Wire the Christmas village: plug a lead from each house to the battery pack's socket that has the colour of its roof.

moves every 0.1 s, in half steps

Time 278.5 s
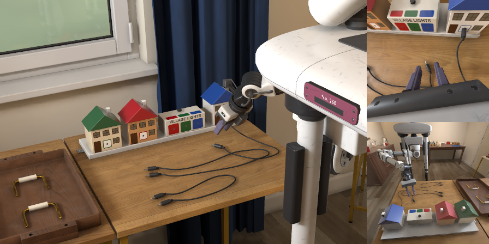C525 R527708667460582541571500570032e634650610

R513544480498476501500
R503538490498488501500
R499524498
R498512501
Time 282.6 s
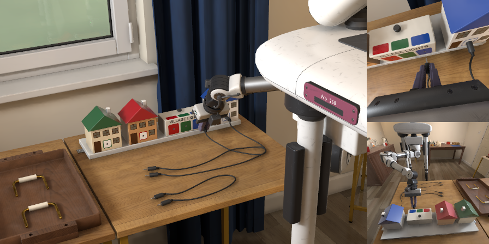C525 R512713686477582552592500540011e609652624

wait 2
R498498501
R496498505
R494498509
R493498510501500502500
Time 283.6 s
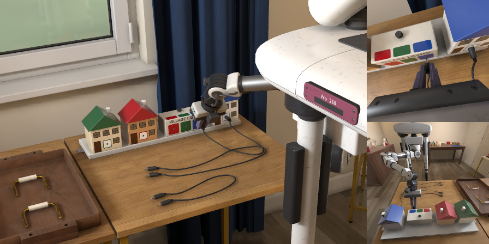C525 R511712689476582553592501540011e607652625

R496500511e490492503
R496500511e490494503
R494500512e494502502
R494500512
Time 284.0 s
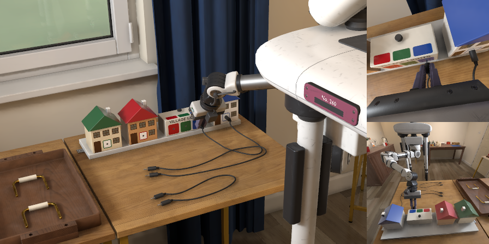C525 R510712691477582552592500540011e605651625

R494500512
R494500515
R490500517503500500500
R490500520
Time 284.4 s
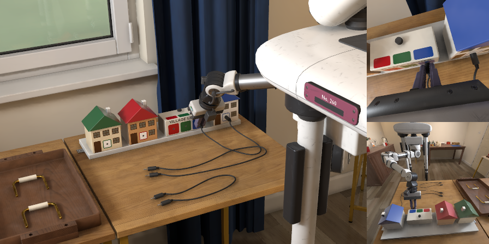C525 R509712693477582552592500540011e604652626

R491500519
R489500523
R498502501501500502500
R498502501504498502500
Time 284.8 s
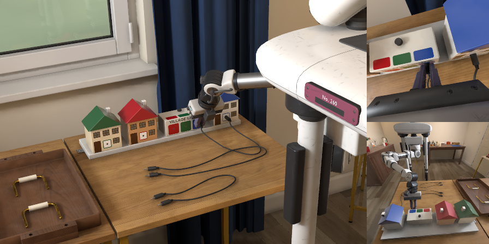C525 R509712693478583551592500539011e603651626

hold
hold
hold
hold
R498500501502500503500
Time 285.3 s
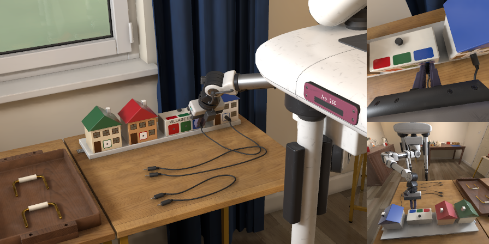C525 R509712693478582552592500540011e604651626

R499500498
hold
R499500498500498500500
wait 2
R499500498500500500521
hold
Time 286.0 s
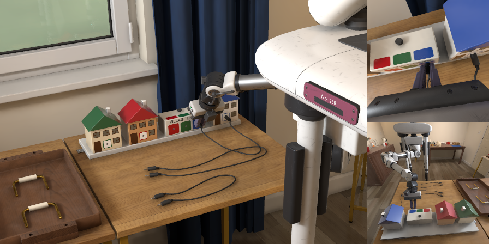C525 R509712693477582553592500540011e604652626

hold
hold
R502498499
R502496499
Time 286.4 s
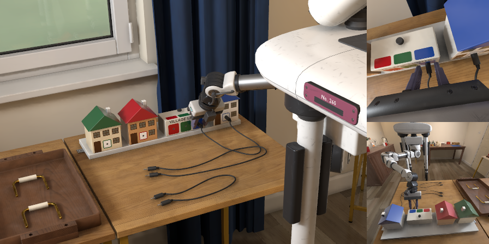C525 R509712693477582553592500540032e604652626

R502490493
R502480486
R499464468500494500500
R492454449500488500500
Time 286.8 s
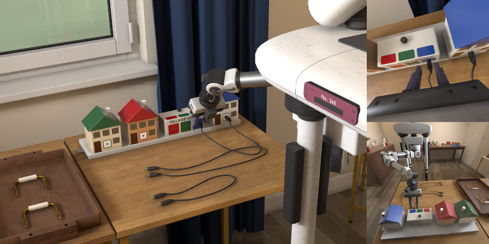C525 R509707689476582552591500541032e606649625

R475458426500472500500
R461468414500454500500
R451482410500442500500
R446494410500438500500
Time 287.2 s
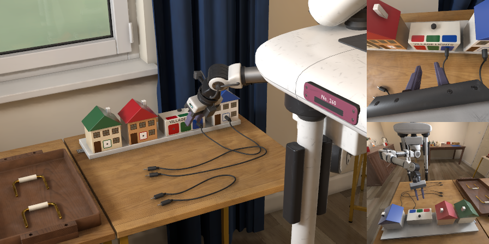C525 R502700672462582543575500567032e611646623

R445504412498438501500
R444510414498438501500
R445518416500436500500
R445526419500436500500
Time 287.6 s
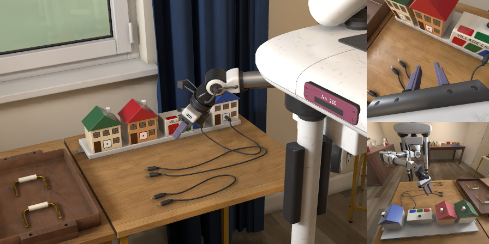C525 R491702655448582524542500591032e610650624

R448532424500438500500
R450536430500444500500
R458540444499454498500
R469542458500466500500
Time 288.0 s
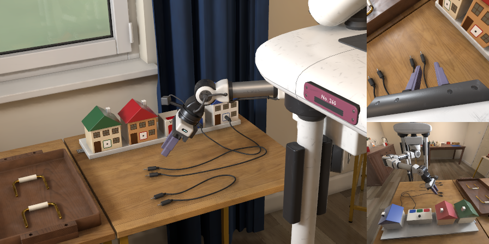C525 R480709639443582500500499600032e602659627

R481534477498482501500
R490524490
R496514498500500500500
hold
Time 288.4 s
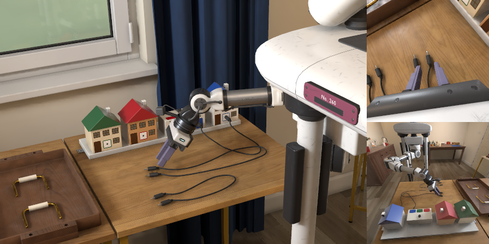C525 R476716635443582493488500599032e599663627

R500500500
hold
hold
R491502502
R483504500500498500500
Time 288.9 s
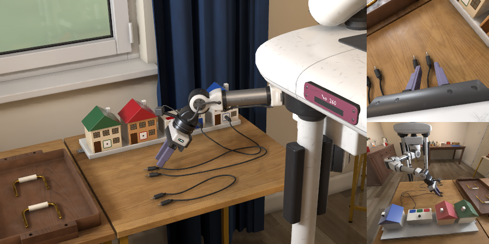C525 R476716635443582493488500599032e598663627

R476510501500496500500
R473514500500494500500
R478518501
R486520501
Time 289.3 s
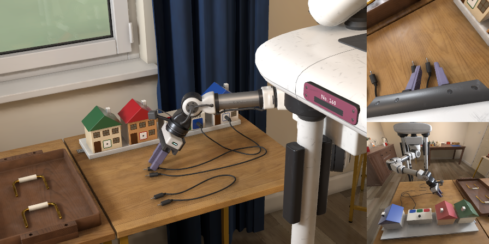C525 R470719635443582491485500599032e593665628

R493516500
R497510500
hold
hold
R500500500500500500468
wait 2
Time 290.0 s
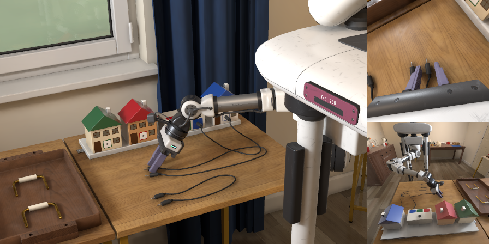C525 R470721635443582491485500599032e592666628

hold
hold
hold
hold
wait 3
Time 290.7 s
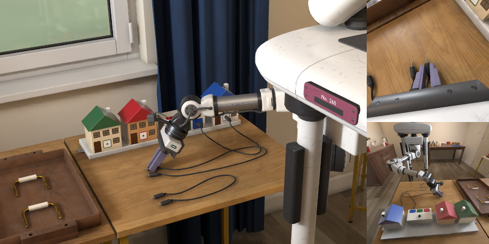C525 R470721635443582491485500599011e592666628

R502484503
R506466508500502500500
R519446526500516500500
R533436545500532500500
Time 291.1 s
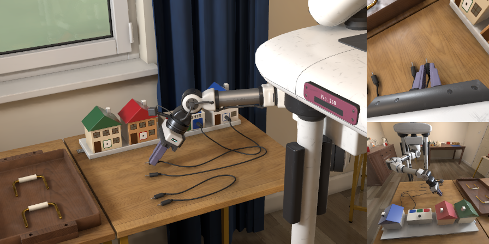C525 R471715638443582494490500599011e594662628

R548442562500550500500
R554456572500564500500
R557472577500570500500
R558482579500574500500
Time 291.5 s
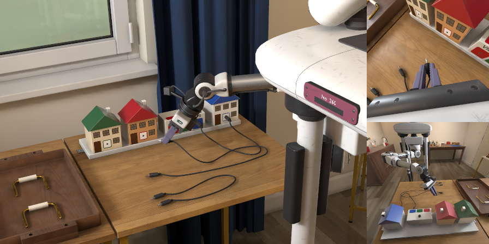C525 R483705652446582519533500594011e603650626

R560492580499576498500
R561500579500574497500
R559510580502572499500
R553518575500566500500
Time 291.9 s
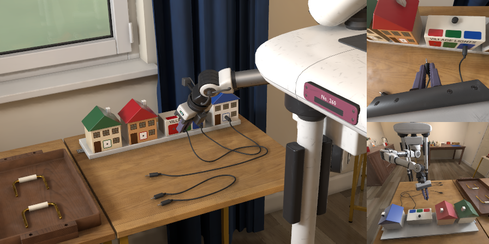C525 R496704670464582544577500564011e604645625

R540528565500550500500
R528534551500534500500
R514532532500518500500
R503524518
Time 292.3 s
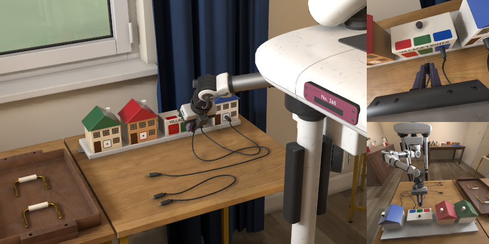C525 R502711681477582552592501540011e601648626

R500512507
hold
hold
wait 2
R497500502
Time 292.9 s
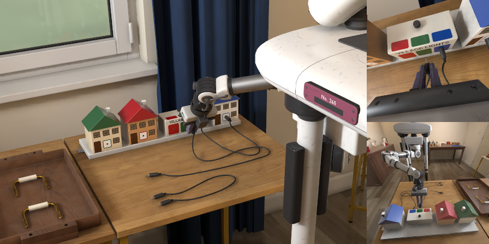C525 R502712682477582552592500540011e601649626

R495500506
R493500508
R494498509502500499500
R494498509
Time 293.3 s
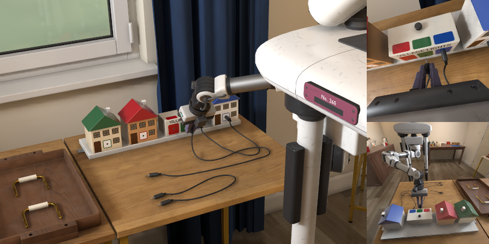C525 R501712683477582552592500540011e599649627

R496500511
R496500511
R496500511
R494500512
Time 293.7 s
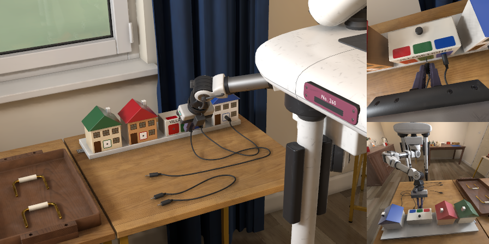C525 R500712686477582553592500540011e598649627

R494500512
R494500512
R494500512
R494500512
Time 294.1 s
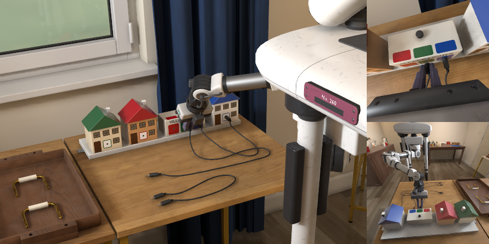C525 R499712687478582553592499540011e596650627

R492500516
R490500517
R491502519
R490502520
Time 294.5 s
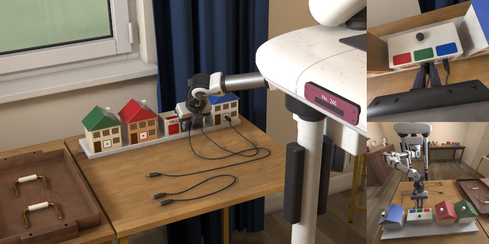C525 R499712689478583552592499539011e595650628

R488502524
R498502501501500502500
hold
hold
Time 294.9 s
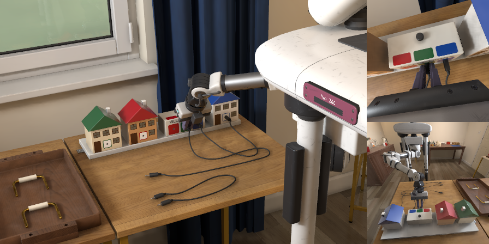C525 R499712689478583552592500539011e595650628

hold
hold
hold
R498500501504498502500
R499500498
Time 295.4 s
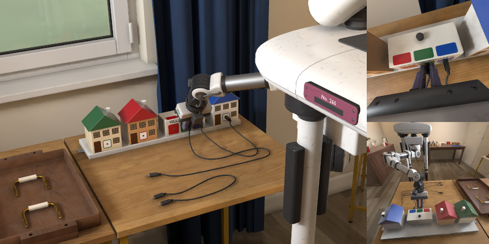C525 R499712689478582553592500540011e595650628

hold
hold
R499498498500500500520
hold
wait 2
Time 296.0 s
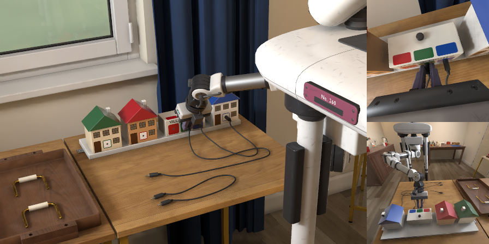C525 R499712689478582553592500540018e596650628

hold
R502498499
R504490492
R504478485500498500500
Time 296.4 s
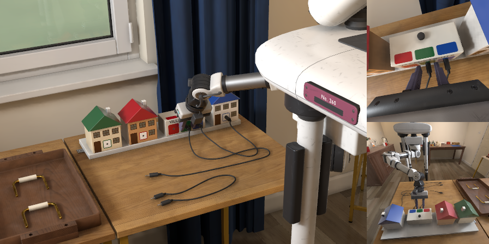C525 R499711688477582553592500540031e596649627

R503464468498494501500
R498456447498488501500
R487458425500470500500
R475468409500452500500
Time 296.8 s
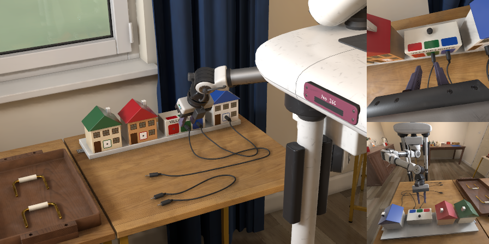C525 R498703677471582550586500550031e602645626

R469482404500442500500
R466492403500436500500
R464504405498434501500
R463510406498434501500
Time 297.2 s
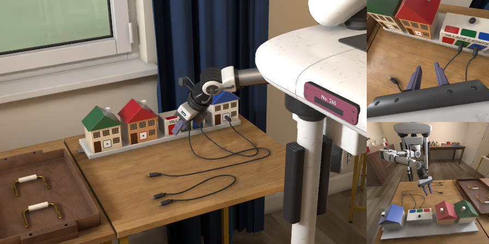C525 R491701656452582532555500583031e607645624

R462518409498434501500
R462524411498434501500
R464532417500436500500
R468536424500440500500
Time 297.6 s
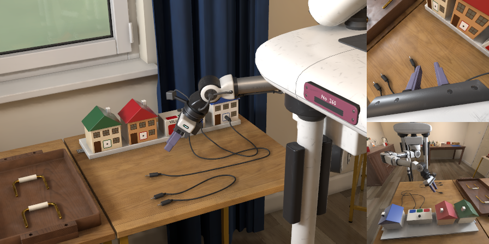C525 R483706637443582506510500599031e606653625

R472540439500450500500
R477542455500464500500
R484536472500480500500
R493526488
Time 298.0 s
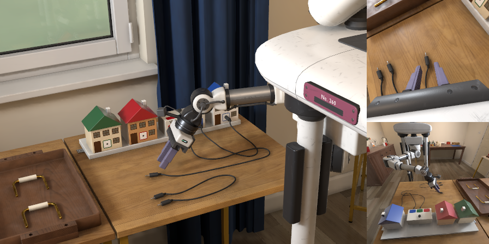C525 R478714627444582490482500598031e600660627

R498512497
hold
hold
R492502499
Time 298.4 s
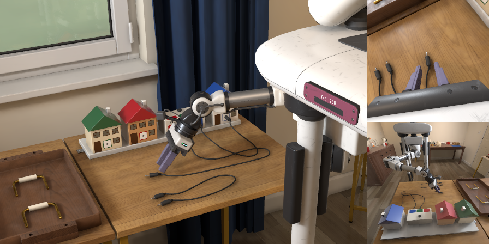C525 R477716626444582490482500598031e600661627

R483506497498502501500
R476512498
R476518498500502500500
R480520497
